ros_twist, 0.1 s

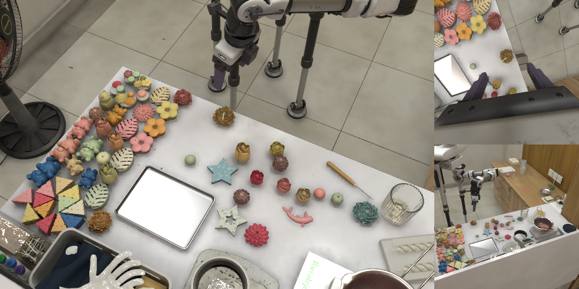R 576 -334 935, -11 -12 -99, -59 81 -3, 84. Camera 1210 -548 1681, -51 14 -85, 30 95 -2

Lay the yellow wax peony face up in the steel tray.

twist: {linear: {x: 0.004, y: 0.012, z: -0.135}, angular: {x: -0.09, y: 0.15, z: 0.72}}
gripper: {position: 0.084}
